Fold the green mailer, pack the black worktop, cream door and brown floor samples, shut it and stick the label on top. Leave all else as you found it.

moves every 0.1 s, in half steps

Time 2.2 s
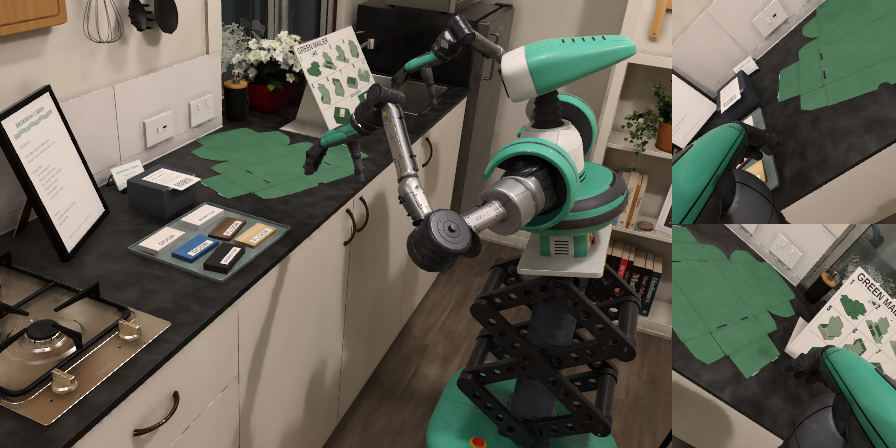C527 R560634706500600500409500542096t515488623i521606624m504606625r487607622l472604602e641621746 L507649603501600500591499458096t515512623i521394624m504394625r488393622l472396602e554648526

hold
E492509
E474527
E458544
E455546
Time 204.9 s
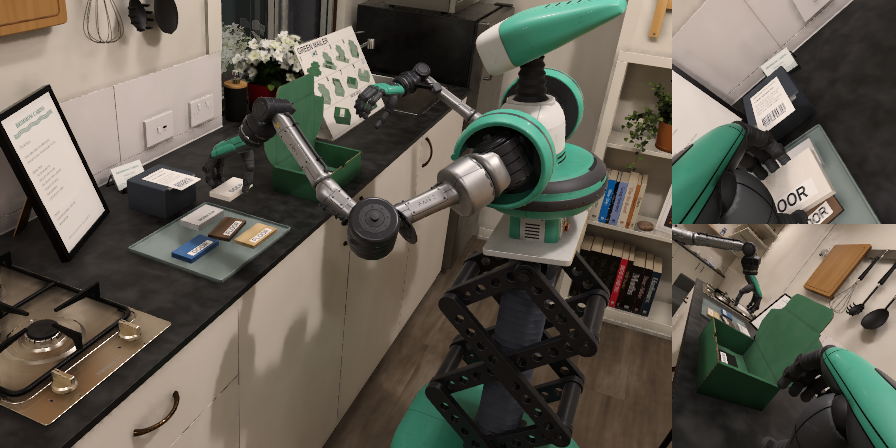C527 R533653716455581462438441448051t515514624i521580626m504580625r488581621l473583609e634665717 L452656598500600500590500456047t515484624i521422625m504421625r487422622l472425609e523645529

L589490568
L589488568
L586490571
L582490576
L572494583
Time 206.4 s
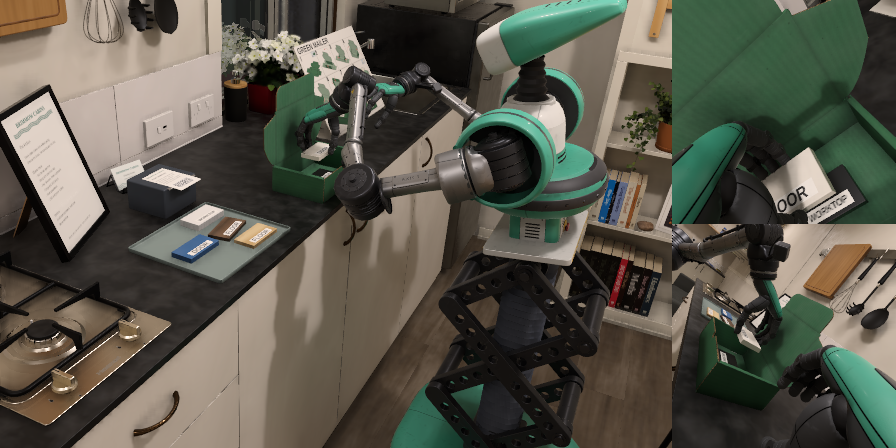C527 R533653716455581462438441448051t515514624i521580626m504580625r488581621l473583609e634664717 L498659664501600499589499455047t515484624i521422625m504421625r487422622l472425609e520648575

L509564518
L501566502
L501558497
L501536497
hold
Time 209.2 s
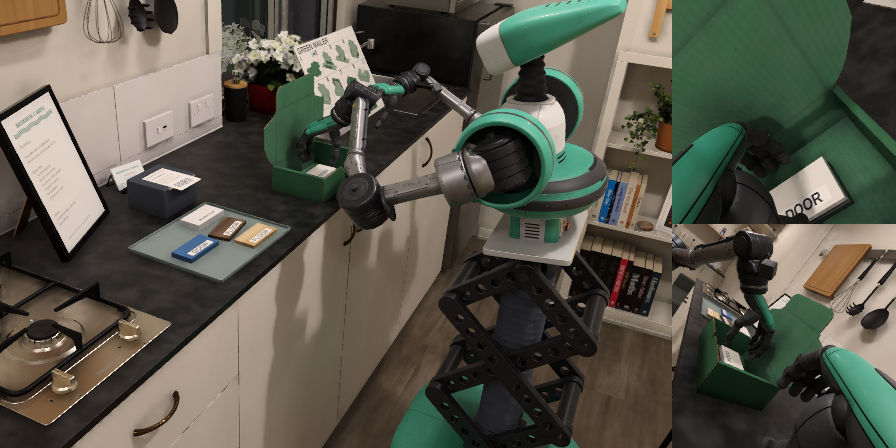C527 R533653716455581462438441448051t515514624i521580626m504580625r488581621l473583609e634664717 L498664664500600500589500455055t515488624i521418626m504418625r487418622l473420609e521652575

L482432455t500505500l500491500
L468460426i500498500
L458482409e487500424
L457490403e492502415
L457494403l500499500e498502414
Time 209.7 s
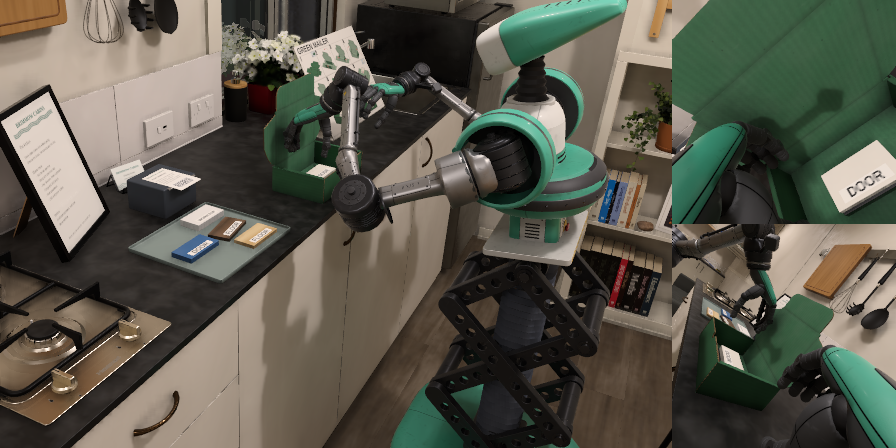C527 R533653716455581462438441448051t515514624i521580626m504580625r488581621l473583609e634665717 L491653649499600500589501455063t515492624i521414626m504414625r487414622l472411609e518649562

L457494403l500501500
L458494405
L456496406499498498500
L452498408500496500500l500499499
L444502409500494500500l500499500
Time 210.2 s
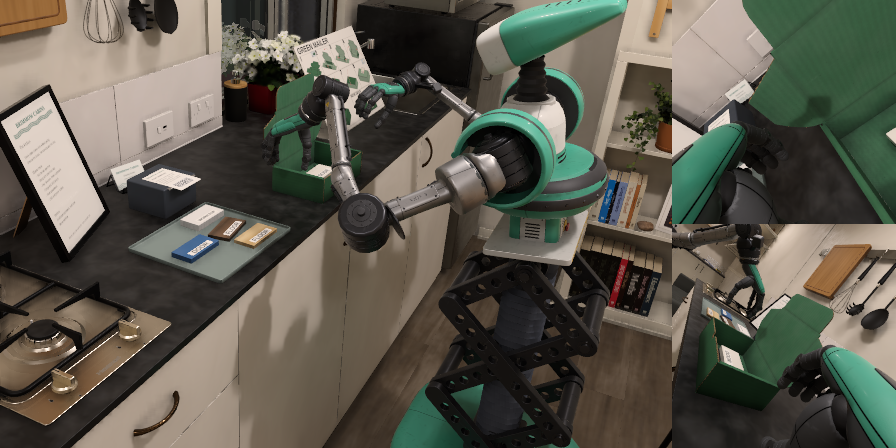C527 R533653716455581462438441448051t515514624i521580626m504580625r488581621l473583609e634664717 L478652622500600501590500456064t515493624i521414626m504414625r487414622l474416611e521649541

L438508415500492500500
L433512419500490500500
L432512424500488500500l499497499
L430512425498486501500l499497499
L429514424498486501500
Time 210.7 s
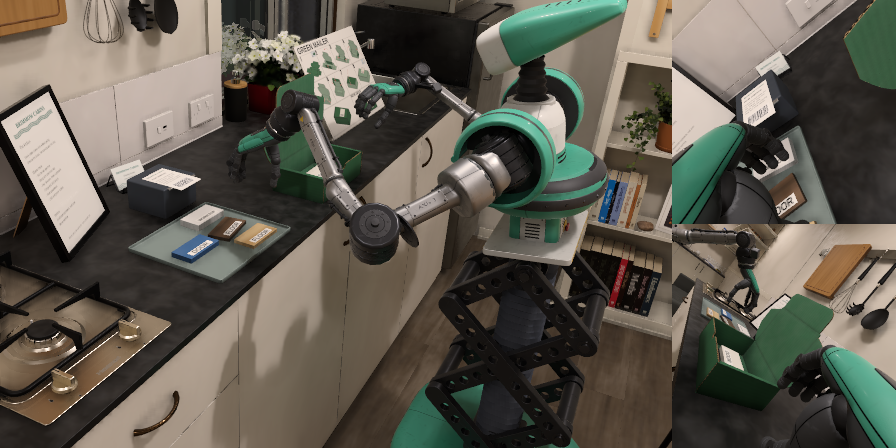C527 R533653716455581462438441448051t515514624i521580626m504580625r488581621l473583609e634664717 L461655601500600501593500464064t515493624i521414626m504414625r487414622l473415610e524648529

L430514425500488500500l500498499
L439514434500490500500e505488479
L451510446500490500500l500499499
L472504469l499499500
L490500489499498503500
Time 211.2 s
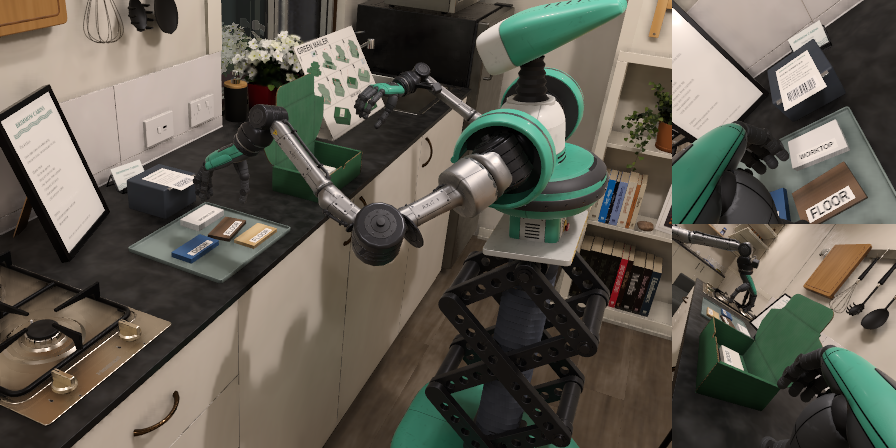C527 R532653716455581462438441448051t515514624i521580626m504580625r488581621l473583609e634664717 L447658586501600501596499473064t515493624i521414626m504414625r487414622l474417611e526646525

hold
Ll499497499
Ll499497499
hold
L502516504t500496500i500504500m500504500r500504500l499498499
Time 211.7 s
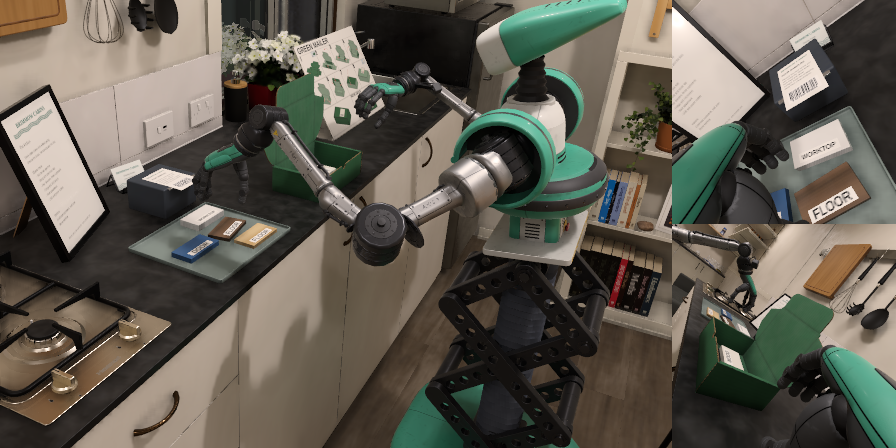C527 R533653716455581462438441448051t515514624i521580626m504580625r488581621l473583609e634664717 L447658586500600500596500473063t515493624i521414626m504414625r487414622l473416611e526646525

L505546506t501491500m500502500l499500499
L508566507500502500500t500498500i500501500r500502500l499495499
L504570504t500496500i500502500m500502500r500501500l499498498
L502552504t500501500i500501500l499499499
L501524502m500501500l499500499
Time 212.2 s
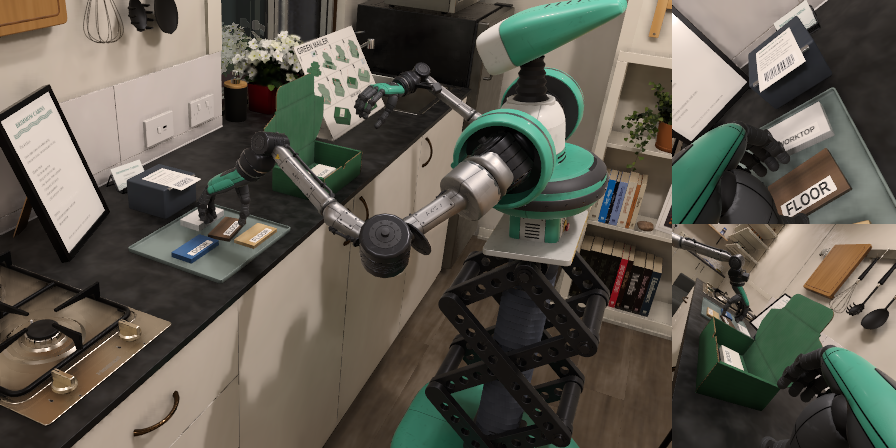C527 R532653716455581462438441448051t515514624i521580626m504580625r488581621l473583609e634664717 L448673587500600500596500472054t515487625i521418626m504418625r487417622l472416610e529650523

L503504501l500500499
Lt500501500
hold
L499502498
L500506500
L500510500
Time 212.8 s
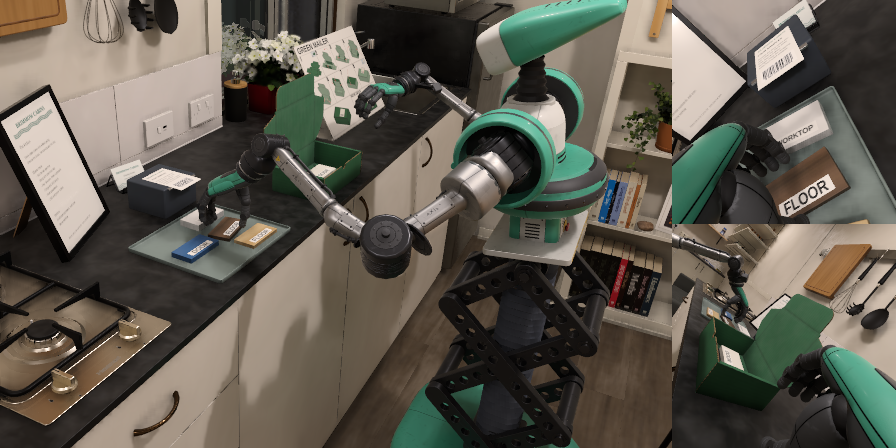C527 R533653716455581462438441448051t515514624i521580626m504580625r488581621l473583609e634664717 L448674587500600500596500472055t515488624i521418626m504418625r487417622l473416609e529651522

L500512500
L500512500
L500512500
L500510500
L500510500
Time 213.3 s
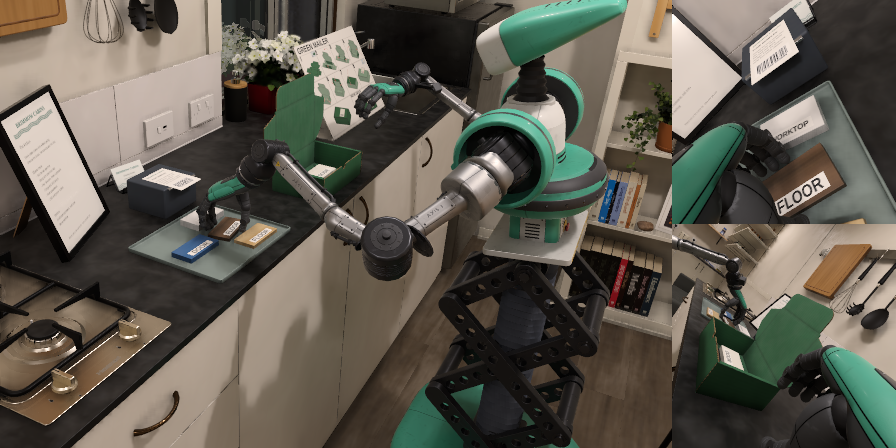C527 R533653716455581462438441448051t515514624i521580626m504580625r488581621l473583609e634664717 L448677587500600500596500472055t515488624i521418626m504418625r487417622l473416609e530652522

L500512500
L502512499
L502510499
L500500500
hold
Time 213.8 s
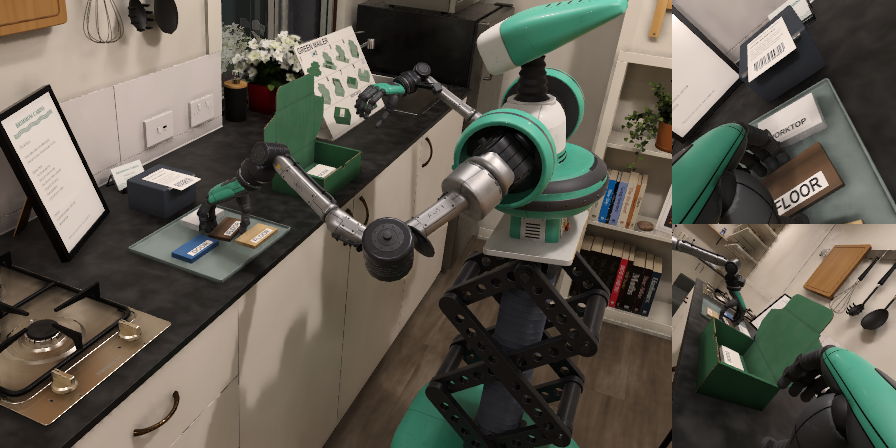C527 R533653716455581462438441448051t515514624i521580626m504580625r488581621l473583609e634664717 L448678587500600500596500472054t515487624i521418626m504418625r487417622l473416609e530652522

hold
hold
hold
hold
Lt500495500i500505500m500505500r500505500l500506500
hold
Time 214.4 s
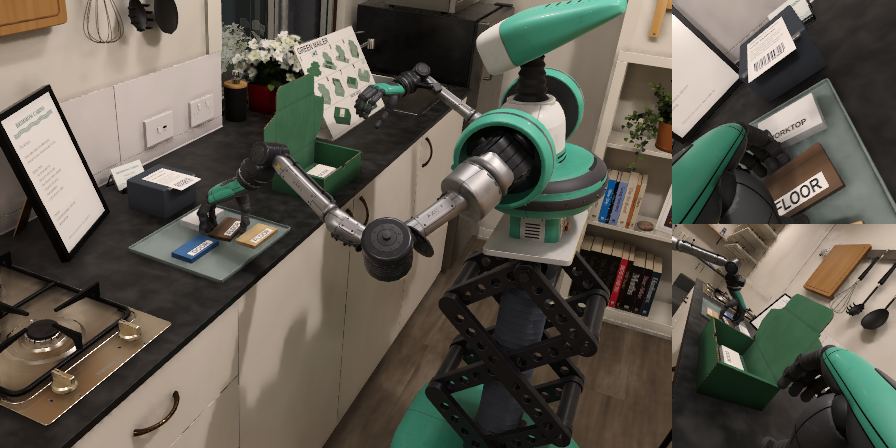C527 R533653716455581462438441448051t515514624i521580626m504580625r488581621l473583609e634664717 L448678587500600500596500472052t515487625i521420626m504420625r487420622l473419609e530652522

Li500505500m500505500r500505500l500506500
Lt500501500i500501500m500502500r500506500l500504500
Lt500493499i500504499l500503500
Lt501486498i500507499m500503499r500502499
L502502499t501479497i500510499m500504499r500503499
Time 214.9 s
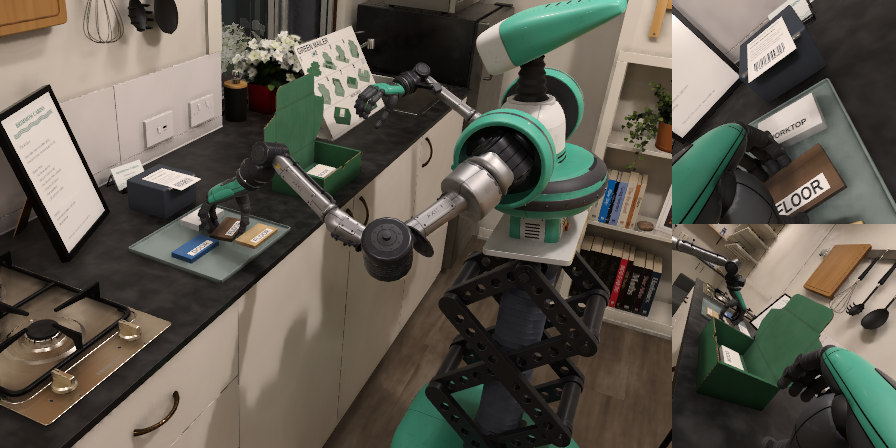C527 R533653716455581462438441448051t515514624i521580626m504580625r488581621l473583609e634664717 L448678587500600500596500472048t516486624i521423625m504423625r487424622l473424609e530652522

Li500509499
L500502500t500480497i500511499m500506499r500502500l500502500
Li499511498
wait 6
L500472500
L501444502
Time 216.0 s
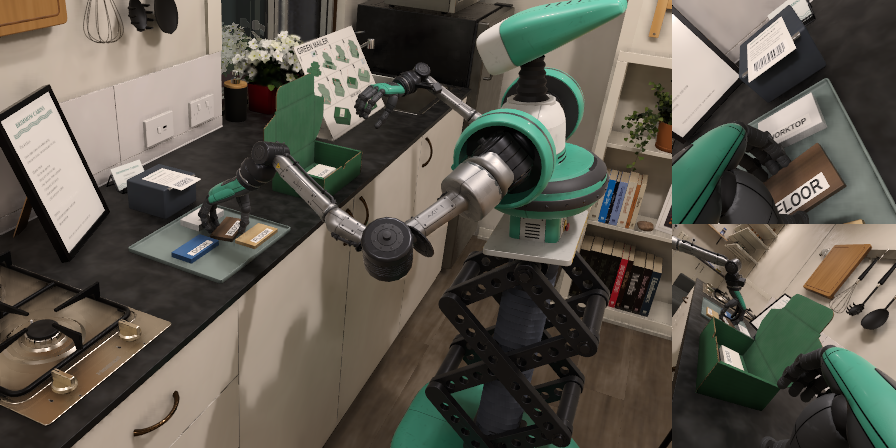C527 R533653716455581462438441448051t515514624i521580626m504580625r488581621l473583609e634665717 L448677587500600500596500472047t515485624i520423625m504423625r487424622l473426609e530652522

L508422507500502500500
L520420519500504500500
L540432540500508500500
L558452558500510500500
L568468569500512500500
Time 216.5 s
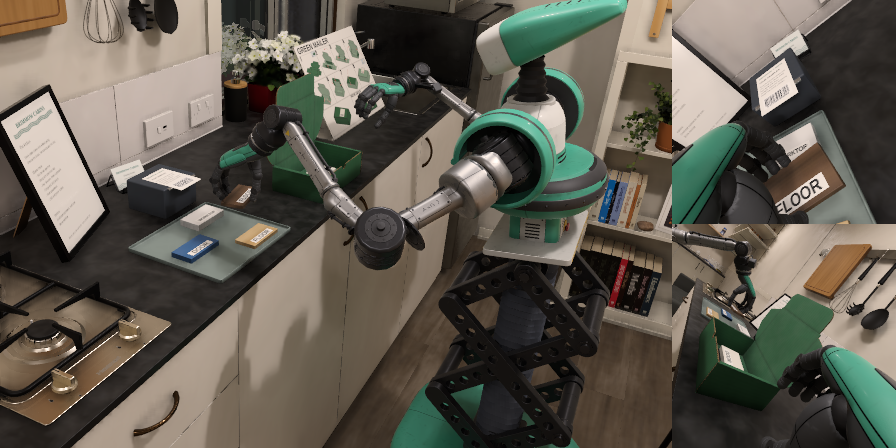C527 R533653716455581462438441448051t515514624i521580626m504580625r488581621l473583609e634664717 L454660593500600500595500468047t515485624i520423625m504423625r487424622l473426609e526648526

L572476574500514500500
L572480574499514498500
L571482576501512497500
L567484581502510499500
L560488586500508500500
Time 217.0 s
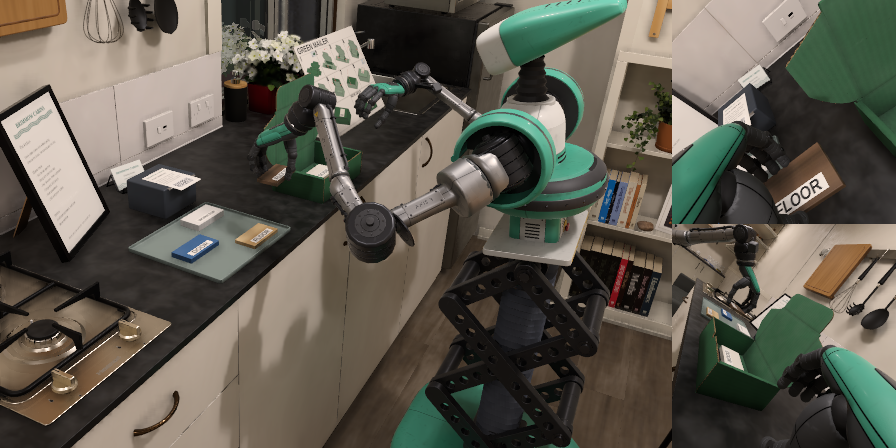C527 R533653716455581462438441448051t515514624i521580626m504580625r488581621l473583609e634664717 L472654612500600500591500458047t515485624i520423625m504423625r487424622l473426609e523650536

L553494590e480500568
L549500594501502497500e483498573
L545502596
L542502595
L542502595t499480496i501511498r501502500
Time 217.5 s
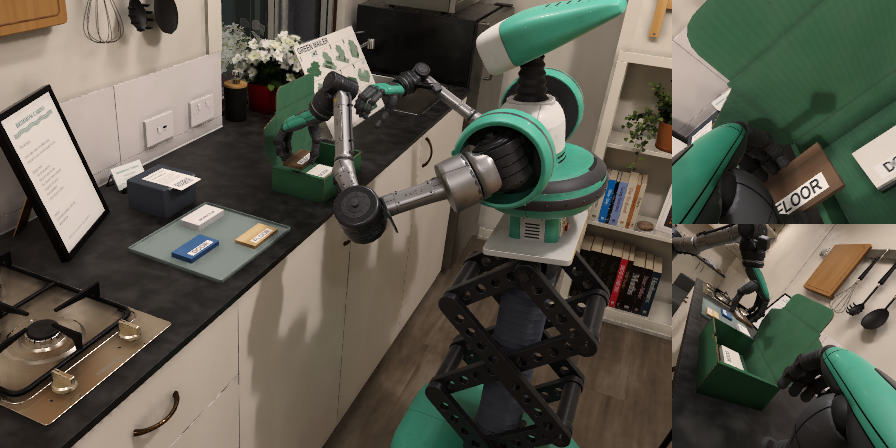C527 R533653716455581462438441448051t515514624i521580626m504580625r488581621l473583609e634664717 L487654639501600500589500455047t515485624i520423625m504423625r487424622l473426609e519650555

L542502595
L543508592
L539518583
L526538558
L515556530t502481497m500507498r500502500
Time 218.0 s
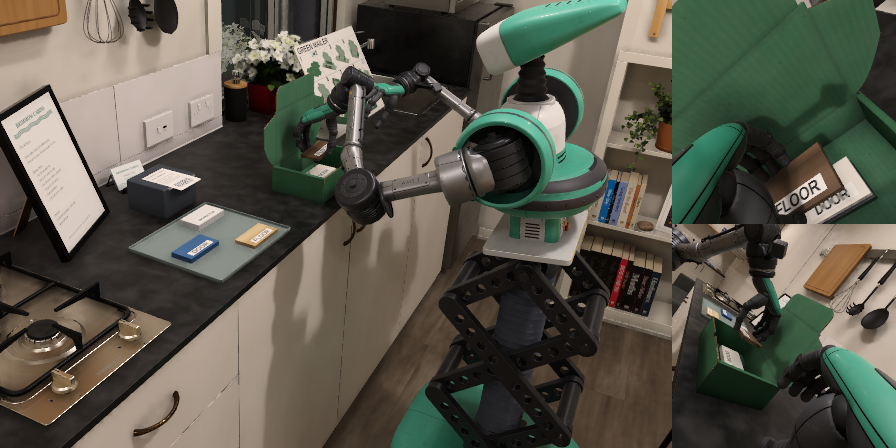C527 R533653716455581462438441448051t515514624i521580626m504580625r488581621l473583609e634664717 L496658661500600500589500455047t514484624i522423625m504422626r488425622l473426609e520650574

L505564511
L501556502e507520483
L499534498
hold
hold
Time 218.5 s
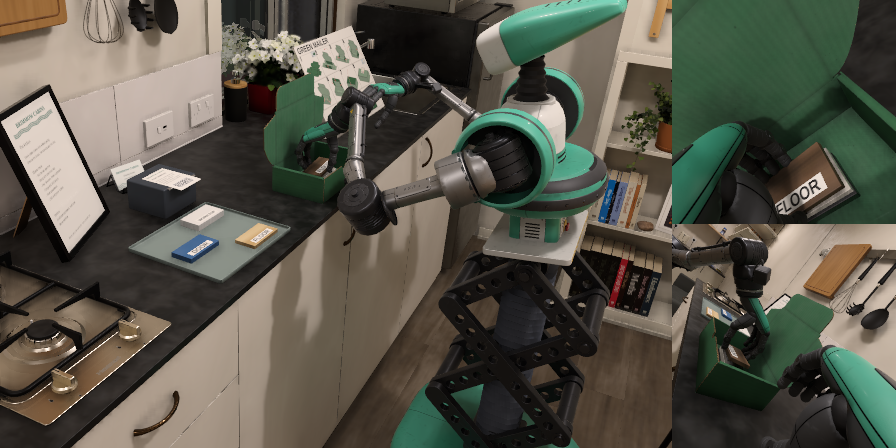C527 R533653716455581462438441448051t515514624i521580626m504580625r488581621l473583609e634664717 L497669662500600500589500455047t514485624i522423625m504423625r488426622l473426609e522655572

hold
L500502500t502480496i499511498r499501500
L500506500
L500510500
L502512499
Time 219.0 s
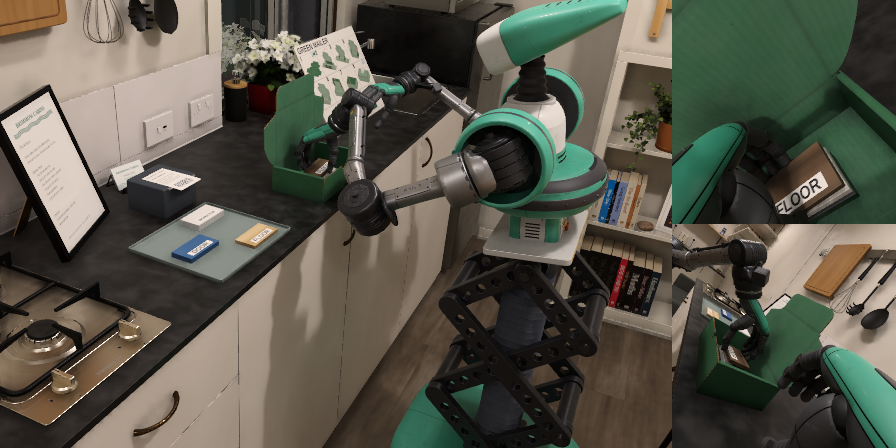C527 R533653716455581462438441448051t515514624i521580626m504580625r488581621l473583609e634664717 L497670662500600501589500455047t515484624i521423625m504423625r487427622l473426609e522655572

L502516499
L500498500
L499498498t501485498i500507500m501506499r501503499
Lt501485498i500508499m501504500
Lt501484497i500512498m500508499r500503499l500502500
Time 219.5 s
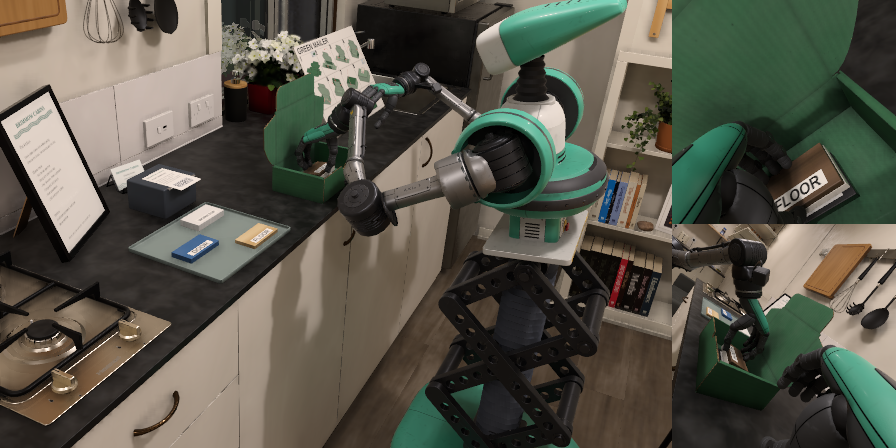C527 R532654716455581462438441448051t515514624i521580626m504580625r488581621l473583609e634664717 L497670662500600501589500455042t516480624i521425625m504423625r488429621l473426609e522655572

hold
hold
L502502499498500501500t501487498i499509499m500506499
Lt500496500i500503500m500502500
Lt500501500i500499500m500499500r500499500l500499500
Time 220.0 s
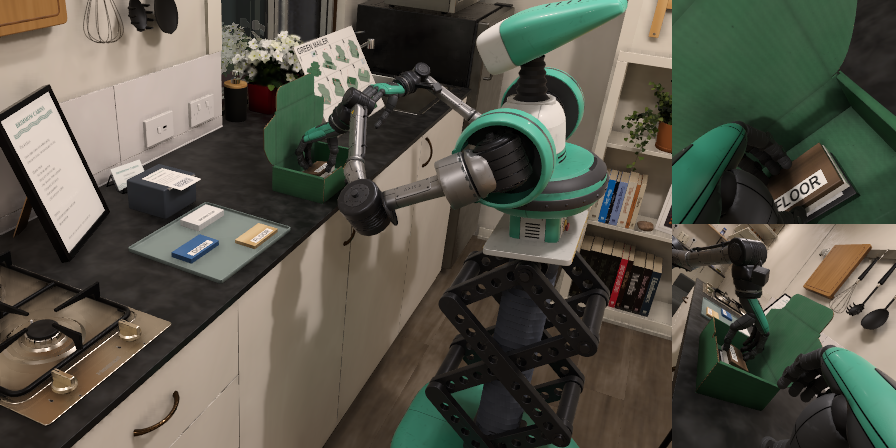C527 R533653716455581462438441448051t515514624i521580626m504580625r488581621l473583609e634664717 L497670662499600500589501455042t515481624i521425626m504423626r487430621l473428609e522655572

L500498500t500501500i500498500m500499500r500498500l500498500
L500472500t500502500i500497500m500498500r500497500l500497500
L500442500500502500500t500503500i500497500m500497500r500496500l500496500
L502426499501508502500t500507500i500494500m500494500r500490500l500490500
L504430496503512505500t500509500i500492500m500493500r500487501l500490501
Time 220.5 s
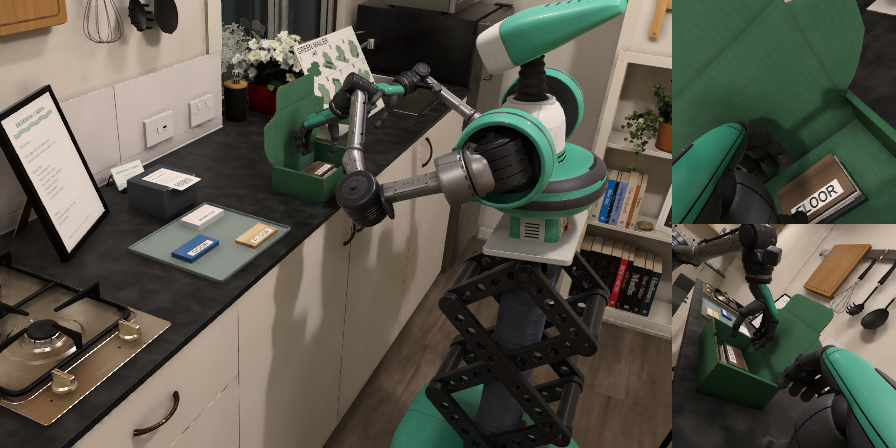C527 R533653716455581462438441448051t515514624i521580626m504580625r488581621l473583609e634664717 L497658662499600500588501452053t515486624i521419626m504418626r487422621l473420609e521651574

L505454493504518507500i500494500m500495500
L505480491504520509500
L501498493503514505500l500497500
hold
L500500500
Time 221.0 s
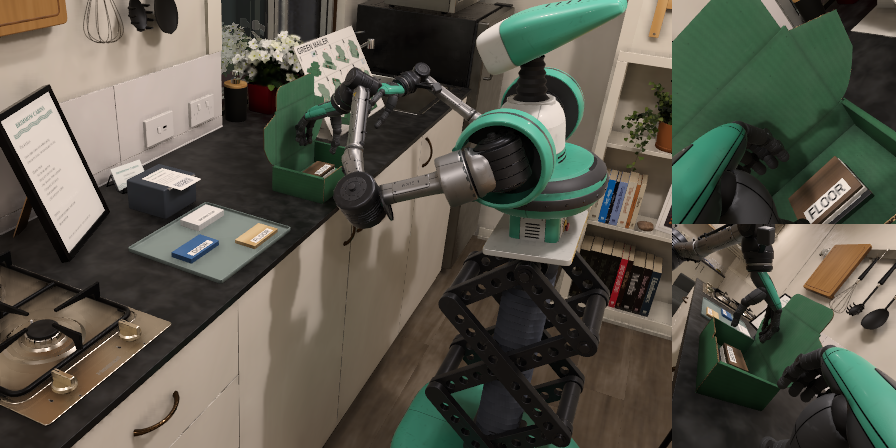C527 R533653716455581462438441448051t515514624i521580626m504580625r488581621l473583609e634664717 L498654660494600503582507443062t515492624i521415626m504414626r487414622l473412610e520650570

hold
R496500500 Lt500496500i500502500m500503500r500503500
R475504503497500504500 L502506504498500496500t500490500i500508500m500509500r500508500l500506500
R450510507495500507500 L503514505496500493500t500487500i500512500m500512500r500512500l500509500
R431516509493500508500 L502520508496500493500t500488500i500512500m500513500r500512500l499509499
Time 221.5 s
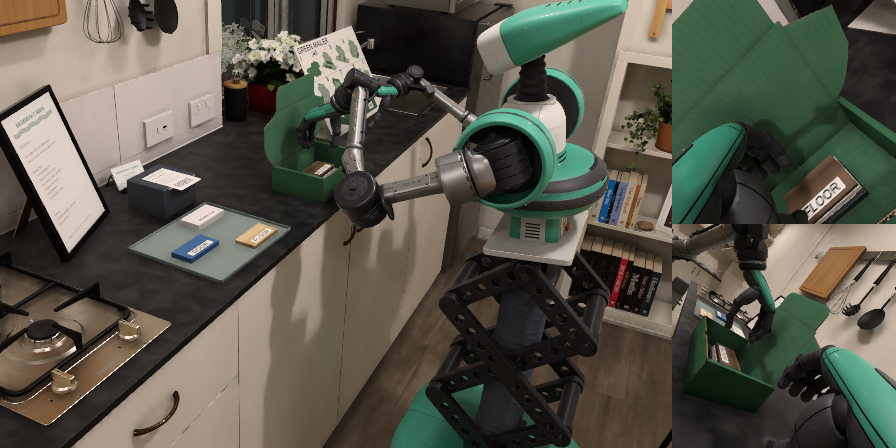C527 R526655717452578460440438449051t515514624i521580626m504580625r488581621l473583609e630665716 L498656661497600501582503443043t515482624i521424626m504424626r487424622l473420610e520650571

R421518512493502508500 L502520508495500494500t500490500i500512500m500513500r500512500l499508499
R421518512494502510500 L504520507494500492500t500491500i500513500m500513500r500513500l500510500
R421516512494502510500 L504518507494500492500t500491500i500506499m500506499r500506500l500512500
R424514509495502507500 L504518507496500493500t500492500i500506499m500506499r500506500l500511500
R427512505496502506500 L503518505497500495500t500495499i500505499
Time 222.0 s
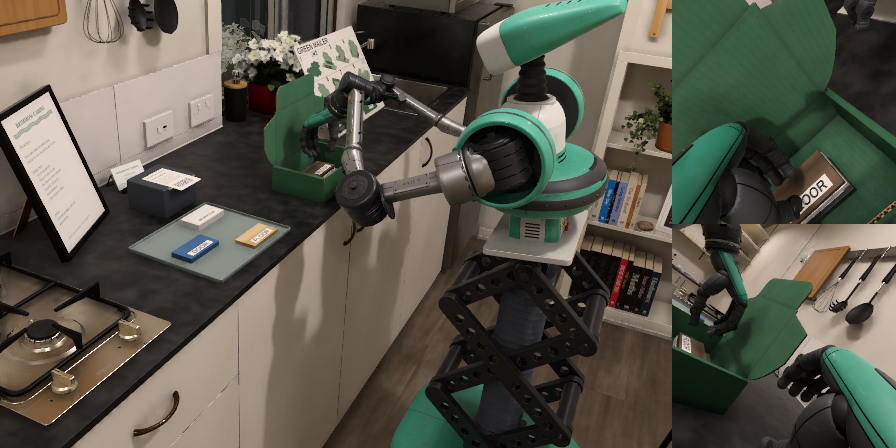C527 R505659720447572455444431454051t515514624i521580626m504580625r488581621l473583609e611663713 L499661663504600497582495443016t515468624i521437625m504438625r487437622l472435609e521651574

R433510495498502505500 L502518504497500495500t500501500i500501500m500502500l500502500
R443506484 L501518502t500498499l500501500
R459502471 L501516502t501487497i499504499m500503499
R474500461 L500516500t500500501i500501500m500500501
R482500455 L500514500t500498500i500502500m500501500
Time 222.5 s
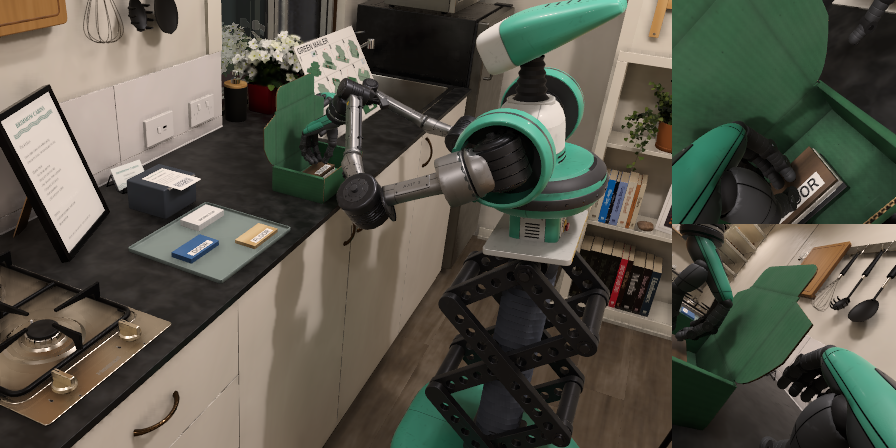C527 R493661714445571455445430455051t515514624i521580626m504580625r488581621l473583609e600661709 L499666664506600496582493443007t516463623i521441624m504440625r487439622l472437609e522653574

R486500458 L502514499t499506502i500498501m500499501
R491498473
Lm500499500
L500500500
R502500499
Ri499500500
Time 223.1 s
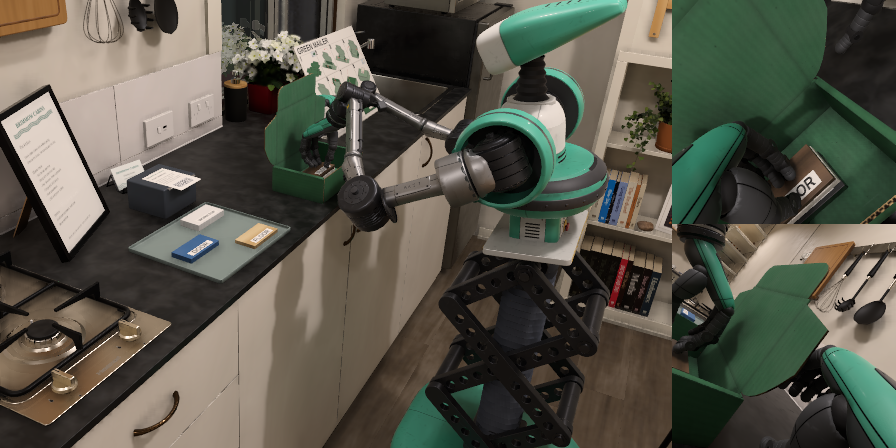C527 R492661709445571455445429455051t515514624i521580626m504580625r488581621l473583609e600663707 L499668664505600496582493443012t515467625i521440625m504439625r487439622l472437609e522654574

L500504500
R500500500 L500510500
L500514500
L501514497
L501518497497500499500
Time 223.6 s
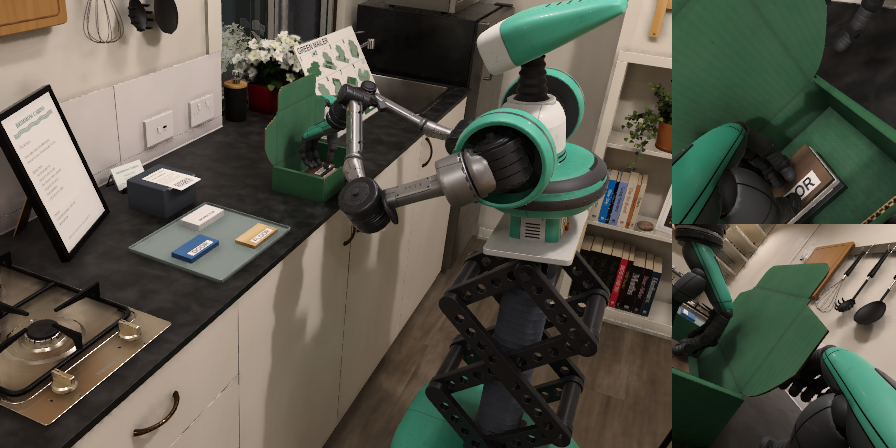C527 R492661709445571456445429455051t515514624i520580625m504580625r488581621l473583609e600663707 L499669664505600497582494443012t515467625i521441625m504440625r487439622l472437609e522655573

Ri501500500
L502518499i501498501
hold
hold
R517500503 L503520496i501496502m500498501
R536500505e539514512
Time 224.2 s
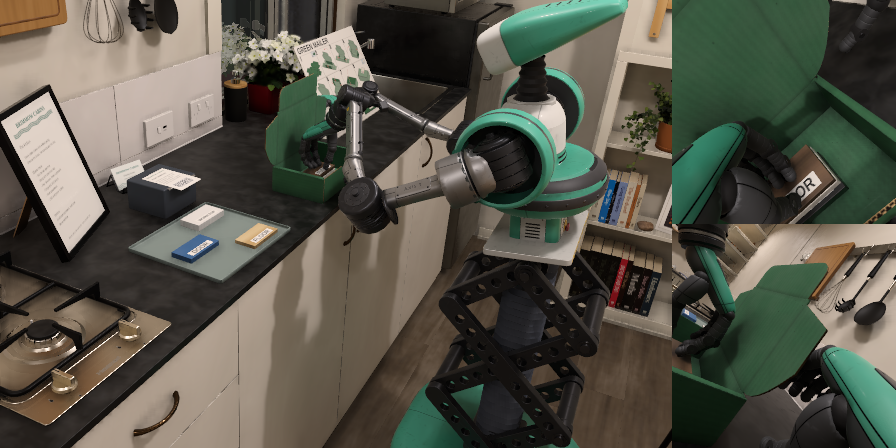C527 R494661709445571456445430455051t515514624i521580626m504580625r488581621l473583609e601664707 L499669664504600497582495443011t515467625i521442625m504440625r487439622l472437609e523655573

R547500499
R547500490 L504520498i500495502
R539502479 Lm500498501
R531502469 Li500495502
R521502461498500501500 Li500494502
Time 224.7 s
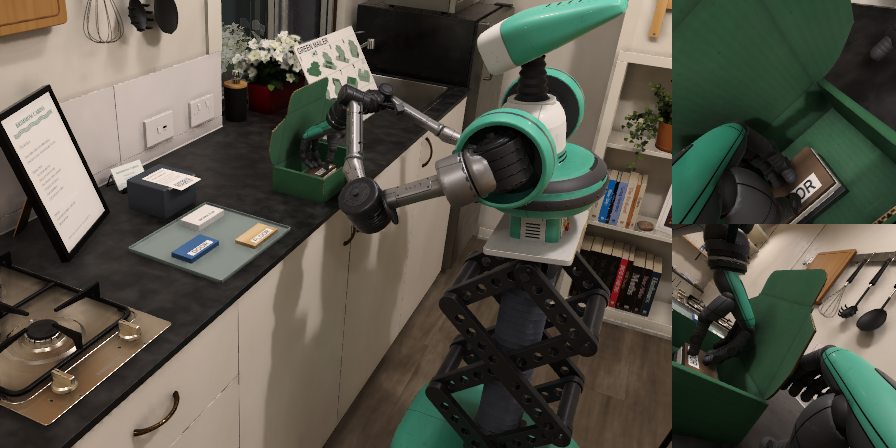C527 R505661705445571456445429455051t515514624i520579625m504580625r488581621l473583609e613669708 L499669664505600497582495443010t515467625i521444624m504441625r487439622l472437609e523655573

R510502453
R497502448i502503500 Li500490503m500497502
R489502454i502504500 L499518498i500489503
R493502486i502506500 Li501488503
R501502520m501502501 Lm500497502
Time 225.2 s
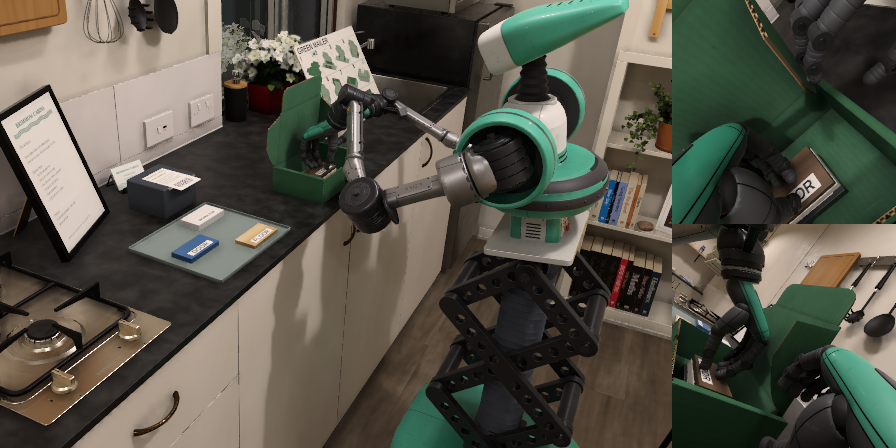C527 R505661698444570456445429456051t515514624i521580625m503579625r488581621l473583609e616673706 L499669664505600497582494443011t515467625i521443625m504440625r487439622l472437609e523655573

R500502540i501504500 Li501488503m500497502
R495502545 Li501487503m500497502
R494500529
Ri500501500 Li501486503
Ri499498500
